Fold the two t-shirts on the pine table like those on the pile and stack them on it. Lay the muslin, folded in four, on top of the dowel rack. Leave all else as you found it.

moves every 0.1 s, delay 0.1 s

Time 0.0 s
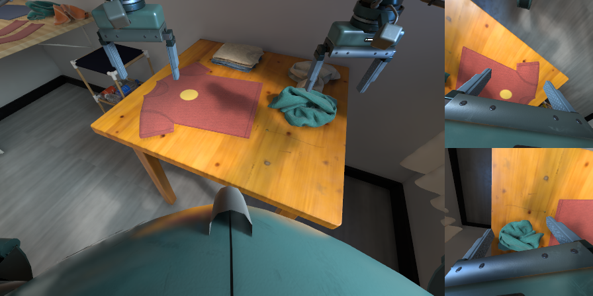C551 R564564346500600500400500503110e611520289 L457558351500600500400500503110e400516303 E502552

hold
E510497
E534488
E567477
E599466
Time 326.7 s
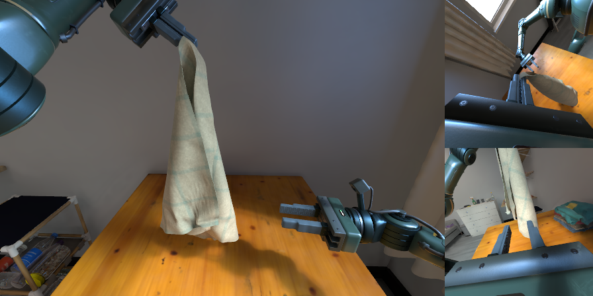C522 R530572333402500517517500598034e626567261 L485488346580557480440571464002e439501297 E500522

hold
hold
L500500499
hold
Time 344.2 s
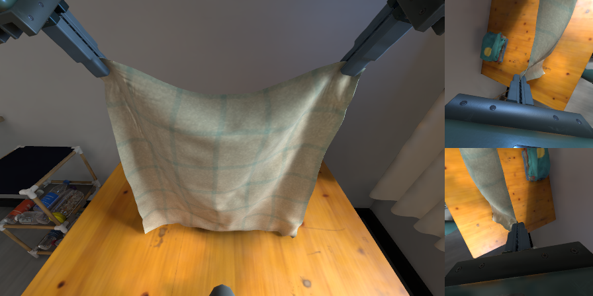C536 R541516322484587546507454589001e613502271 L456516324519587546502546411002e384496262 E500536

R503513521498501494500e492498509 L497513521498499506500
R502516522498501496500e493500509 L499516522498499504500
R501518523498501497500e494503511 L499518523498500503500
R501519524497500498500e494504512 L500518524497500503500
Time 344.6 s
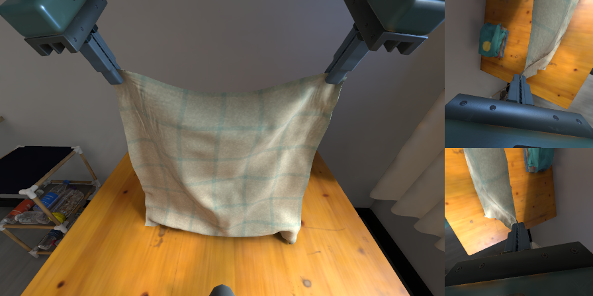C536 R542522331492590543505457590001e609501276 L454522334511590543500543410002e389495268 E500536

R501519524497500498500 L501519524497499503500
R502519524498501498500 L501519523498499502500
R502520523498501497500 L500520523498500502500
R501520523498500497500 L500520524498500502500
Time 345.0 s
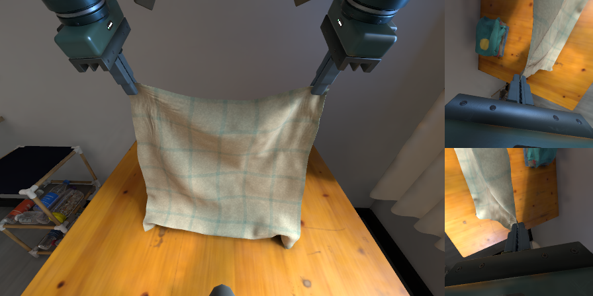C536 R543532343496592539504461592001e605504282 L454532345507592539498539408002e394496277 E500536

R501520523498500498500 L501520524498500502500e512502515
R501520523498500499500 L501520523498500502500
R501521523499500499500 L501520522
R501522523499500499500 L501522522499499501500
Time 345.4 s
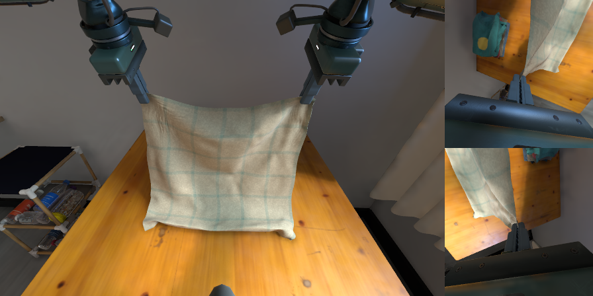C536 R544540351498593536503464593001e603506287 L455540354504593536497536407002e398497282 E500536

R501521522499500499500 L501521522499499501500
R501520522499500498500 L501521522499500501500
R501520522 L501520522500500501500
R501520522 L500520522500500501500
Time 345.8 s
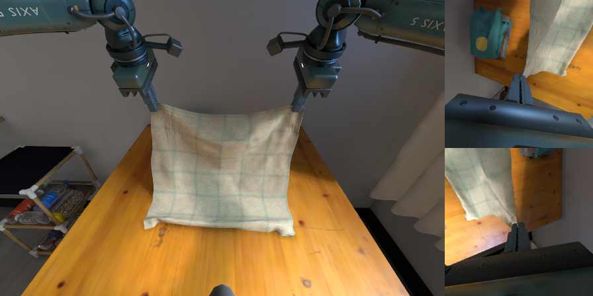C536 R544550362501594534503466594001e598511293 L455550365502594535497535406002e403502291 E500536

R501519519500500500500 L501518520
R501517518 L501517518
R500516517 L501517517
R501517517 L501517517
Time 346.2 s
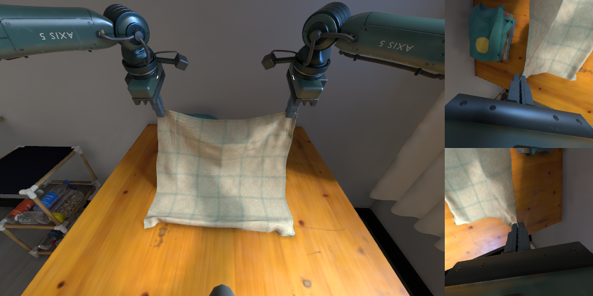C536 R544557370501594534503466594001e596514296 L455557373502594535497535406002e406506295 E500536

R501517518 L501517518
R500516517 L501515517
R500509510 L500509510
R500503503 L500503503
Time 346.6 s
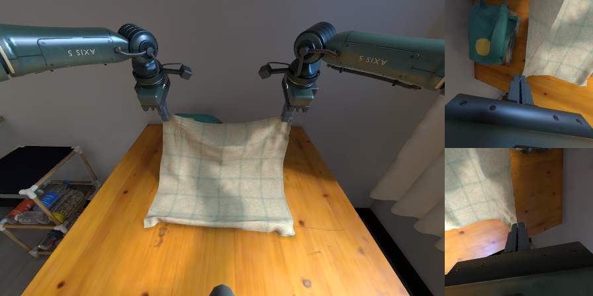C536 R545564377501594534503466594001e593517300 L455564380501594535497535406002e410510299 E500536

L500500499500500500500
hold
hold
E500511
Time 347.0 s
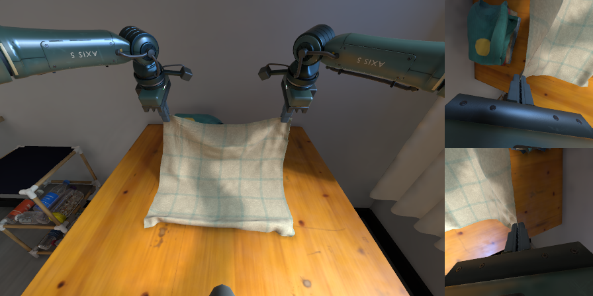C536 R545564377501594534503466594001e592518301 L455564380501594535497535406002e411511300 E500536

E500528
E500542
E500538
hold
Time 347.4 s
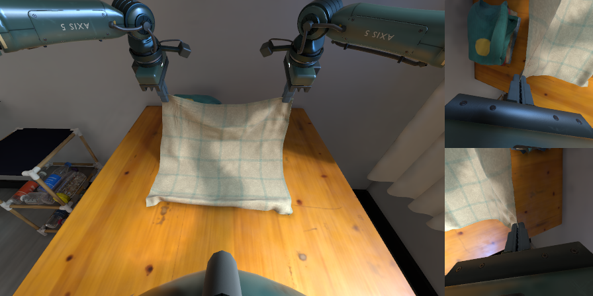C542 R545562378501594534503466594001e592516302 L455562381501594535497535406002e411509301 E500543

hold
hold
hold
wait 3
R500500507502500500500 L498500507502500500500
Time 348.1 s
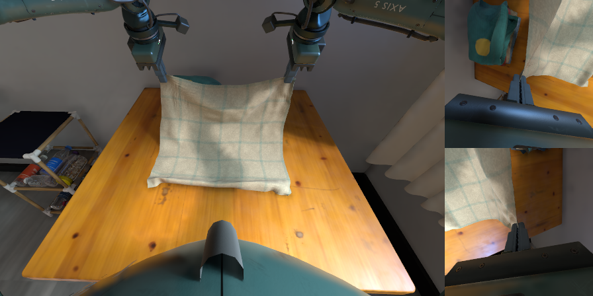C546 R545561379501594534503466594001e592515302 L455561382501594535497535406002e411508302 E500546

R501500514504500500500 L495500514504500500500
R501501516506500500500e496499502 L494501517505500500500
R501501516506500500500 L495501517506500500500e502501501
R501500516506500499500 L495501516506500500500
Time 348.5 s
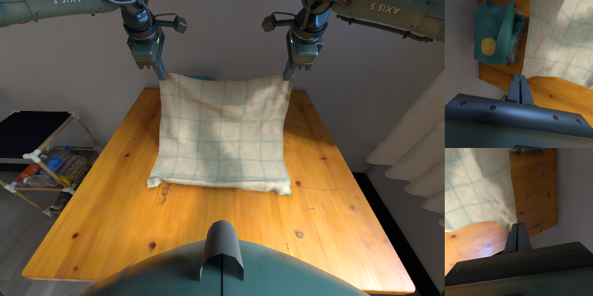C546 R545561383501592539503461592001e591515303 L454561386501592539497539408002e411509302 E500546

R501501516506500499500 L495500516506500499500
R501501516506500500500 L495501517506500499500
R501501515506500500500 L495501516506499500500
R501500509 L497500509
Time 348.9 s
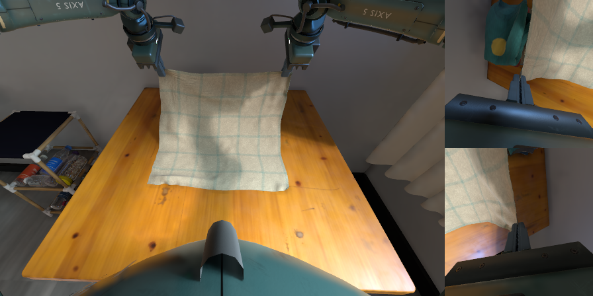C546 R546561390502588547503453588001e589516304 L451561394502588547497547412002e412510303 E500546

hold
hold
hold
R500500500
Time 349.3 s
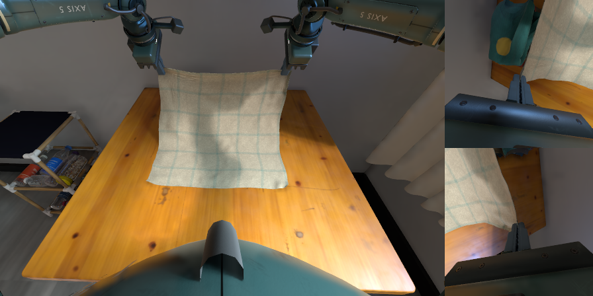C546 R546561393502587550503450587001e589516305 L451561396501587550497550413002e412510304 E500546

L500500500
hold
hold
hold
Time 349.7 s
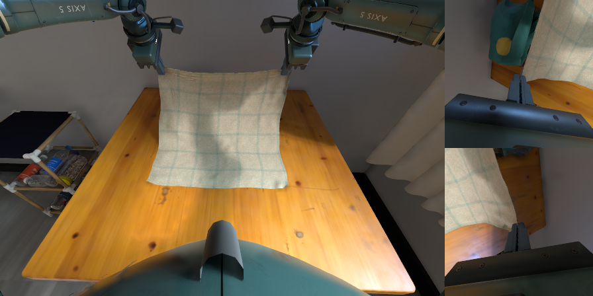C546 R546561393502587550503450587001e589516305 L451561396501587550497550413002e412510304 E500546

hold
hold
hold
hold
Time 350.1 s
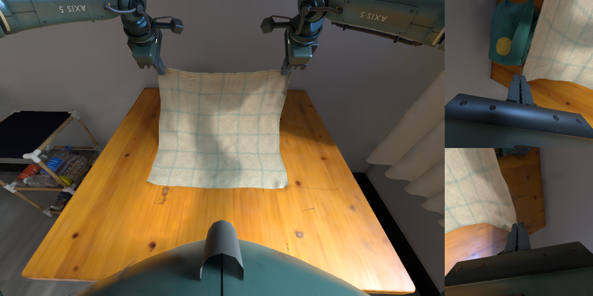C546 R546561393502587550503450587001e589516305 L451561396501587550497550413002e412510304 E500546

R499503489499500500500 L499503489499500500500
R498506479498500500500 L498506478498500500500
R499506474498500500500 L497506474498500500500
R499507474497500500500 L497507474497500500500
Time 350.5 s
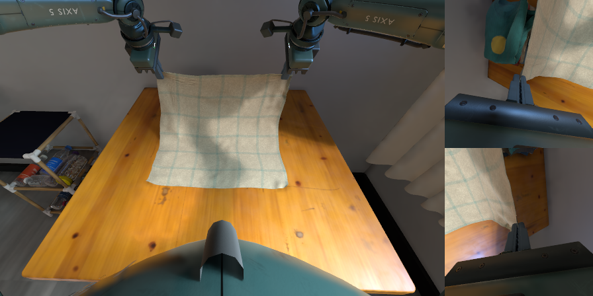C546 R545563387502587548503452587001e592516303 L450563390502587549497549413002e409510302 E500546

R499509474497500500500 L497508474497500500500
R498509474498500500500 L497509475498500500500
R498510474498500500500 L498510474e487495489
R498511475 L498511474499500500500
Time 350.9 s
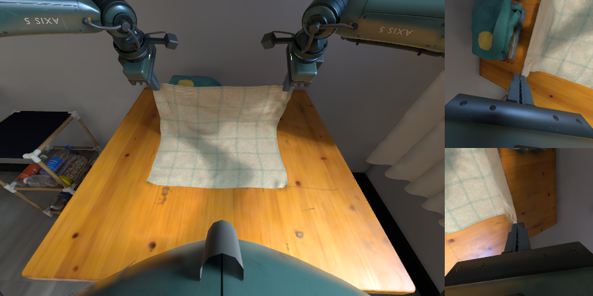C546 R545567375502589546503454589001e598516299 L449567379502589546497546411002e401508297 E500546

R499512475 L497511474
R499512475499500500500 L497512475499500500500
R499513475 L497513475
R499514475e509499492 L498514476
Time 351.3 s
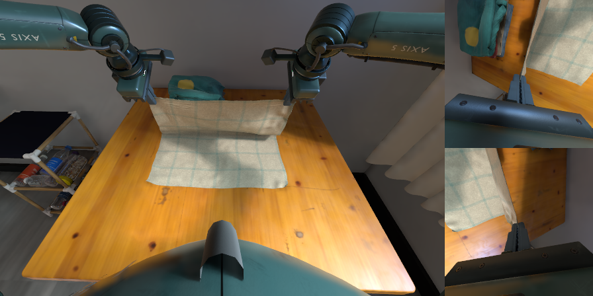C546 R544572364501590544503456590001e603517296 L448572368502589545497545411002e395507292 E500546

R499515476501500500500e508501493 L498515477501500500500
R499516478502500500500e508504494 L498516478502500500500
R499517479502500500500 L498516479502500500500
R499517479503500500500 L498517479502500500500e487514494
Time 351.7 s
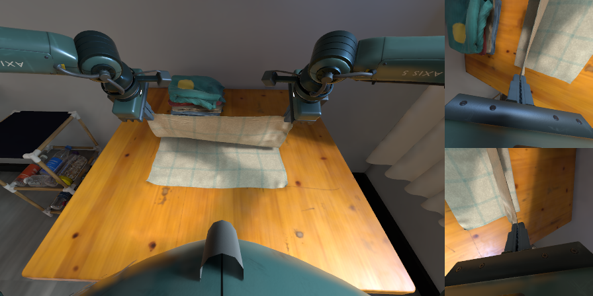C546 R543578354501589546503454589001e607518293 L448578358502588547497547412002e390509288 E500546

R499518479 L498517479502500500500
R499518479502500500500 L498518479503500500500
R499517481503500499500 L498517481503500500500
R500517482503500499500 L499516483503500500500e490514495
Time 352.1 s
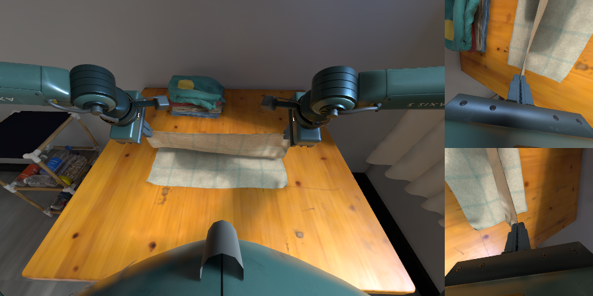C546 R543586345501587549503450587001e610521291 L447586349502587550497550414002e385514285 E500546

R500516485503500500500 L499515486503500500500e492517497
R500516486503500500500 L499516487503499500500e493516498
R499516487 L499516487503499500500
R499516487502501500500 L498516486503500500500
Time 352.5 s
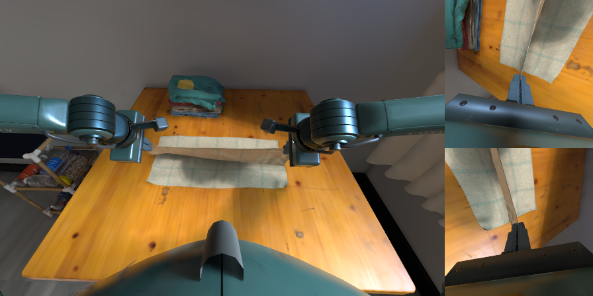C546 R543593338501585553502447585001e611524290 L447593342502584554498554416002e382520283 E500546

R500516487503500500500 L498516486503500500500
R500516487503500499500 L499515487502500500500e494516497
R500514488503500499500 L500513489502500500500e494519497
R500513490502500500500 L499512491502500500500
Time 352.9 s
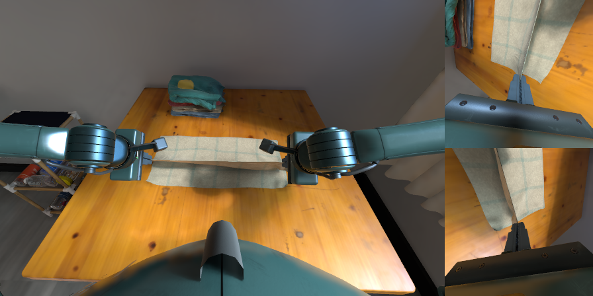C546 R542600333502582557503443582001e611529291 L446600336502582557497557418002e379526282 E500546

R500511492502500500500 L499511493502500500500
R500511494502500500500 L499511494502500500500
R500511494502500500500 L499511493502499500500
R500511493502500500500e497506503 L499511493502500500500
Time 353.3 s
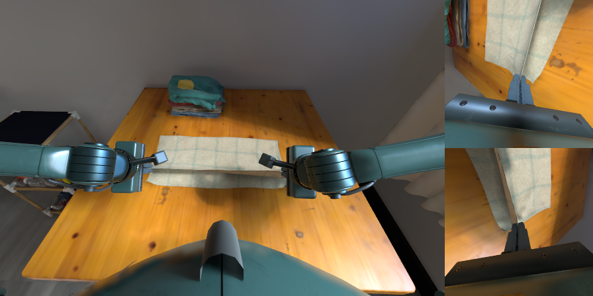C546 R542605329502581559503441581001e611533292 L446605333502581559497559419002e378531282 E500546

R500510493502500499500 L500511494502500500500
R500510494502500499500 L500510494502500500500e499512499
L500506496
R501502498
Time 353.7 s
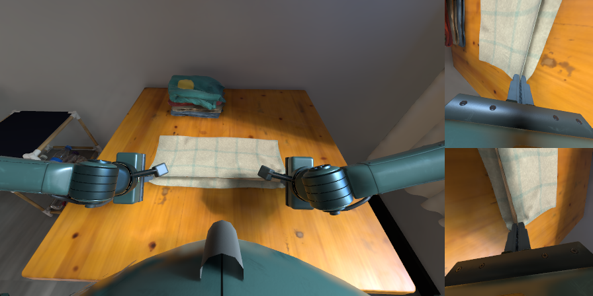C546 R542609327502579561502439579001e610535293 L446609330502579561497561421002e378535282 E500546

hold
hold
R500500500500501500518 L499500500501500500518
L499500499
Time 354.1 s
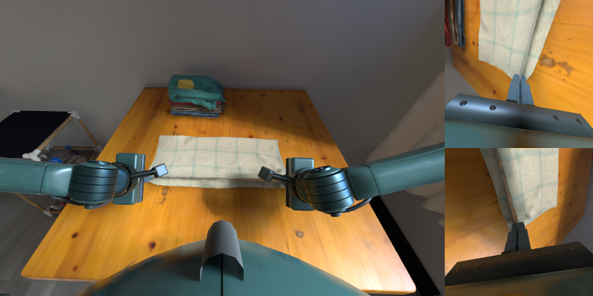C546 R542609326502579561502439579002e610536293 L446609330502579562497562421002e377536281 E500546

R500500499 L500500498500500500500
hold
R500500499
hold
hold
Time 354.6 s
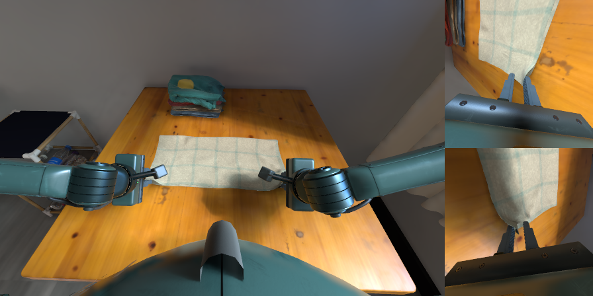C546 R542609326502579561503439579019e610536293 L446609330502579562497562421020e377536281 E500546

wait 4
R500500495 L500500495
R499500490 L500500490
R499500488 L499500487
R500501488 L499501487
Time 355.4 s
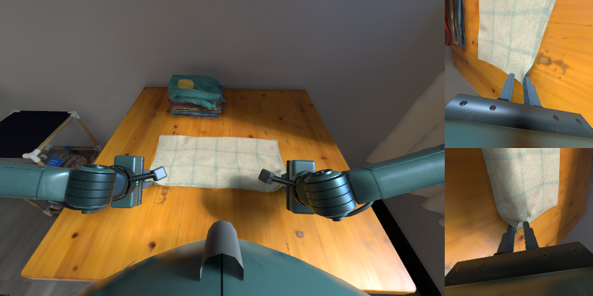C546 R542609324502579561503438579019e610537293 L446609328502578562497562422020e377536280 E500546

R500502488 L500501488
R500501490 L500500489
R499500494 L499497492499499500500
L499495495
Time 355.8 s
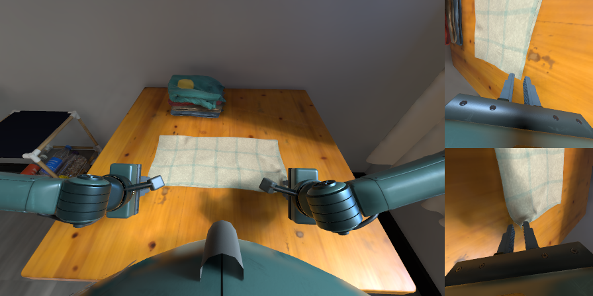C546 R542609319502579561503438579019e610538293 L446609322502579562497562421020e376538278 E500546

L500496498499500500500
hold
hold
hold
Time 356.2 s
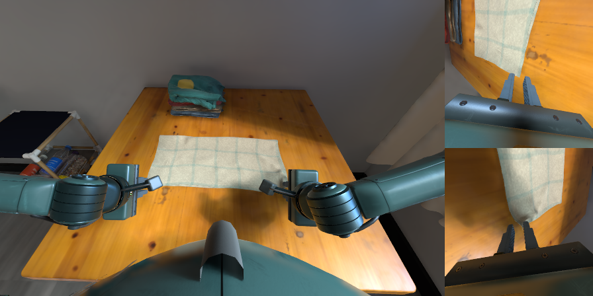C546 R542609318502579561503439579019e610539294 L446608321502579561498561421020e375537278 E500546

R500492502492500501516 L500494502492499500516
R500484503484501501500e504473494 L501488504484498500500
R497480504482502502500e501471496 L504484507482498499500
R493480503483504503500e496477500 L506483509483497499500
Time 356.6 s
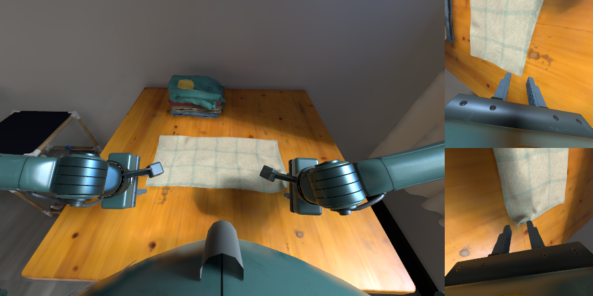C546 R542605319502587549504451587035e611533292 L446604322501587548500548413036e376533279 E500546

R490484502487509504500 L509485511487492497500
R487488502491514505500 L511488513492486496500
R485491502493517505500 L513490516494483495500
R483491502494518505500 L515489518495482495500
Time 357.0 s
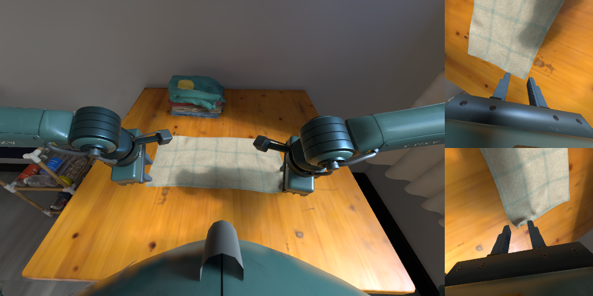C546 R537599321503594533521467592035e608527294 L450598328500594533515533407036e381527285 E500546

R482491502495517505500 L515488519495482495500
R482491502495517505500 L515488519495483495500
R482491502494518505500 L516489519495483495500
R483491502494518505500 L516489518495483496500
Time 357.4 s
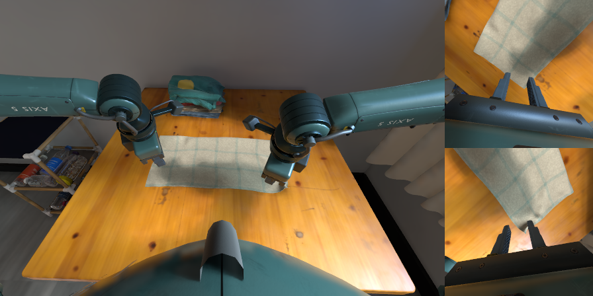C546 R529595322503597524547477585035e601525300 L457593336500597526542523412036e388524292 E500546

R482491503495517505500e487494508 L516489519495483496500
R482492503495517505500 L517491519496482495500
R481496503495517504500 L518496519496482496500
R480499502496518503500 L520499520496482497500
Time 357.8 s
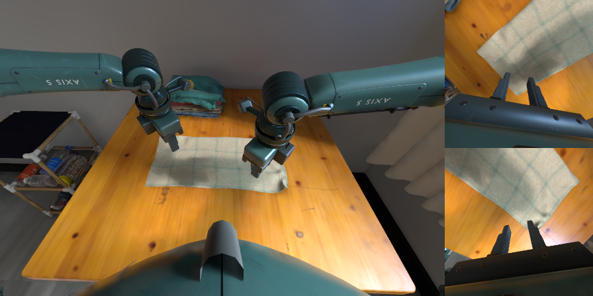C546 R521591323501599515569488571035e595524303 L464589344500598519565514425036e397523299 E500546

R480503502497519503500 L522504520496482498500
R479506503497519502500 L524507520496482498500
R479508503496518502500 L526510520496482498500
R479508503497518502500 L525510520496482498500
